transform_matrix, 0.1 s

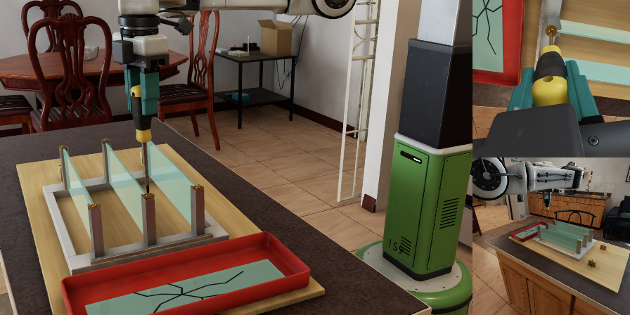R 870 237 310, 1 1 -100, 35 -94 0, 31. Base. Camera 1110 1123 551, -40 -85 -35, -90 43 1
matrix: 0.937 0.349 0.011 0.870 0.349 -0.937 0.009 0.237 0.013 -0.005 -1.000 0.310; gripper: 0.031
base: 0.000 0.000 0.000

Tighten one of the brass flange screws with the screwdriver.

matrix: 0.657 0.754 0.005 0.871 0.754 -0.657 0.013 0.237 0.013 -0.005 -1.000 0.310; gripper: 0.022
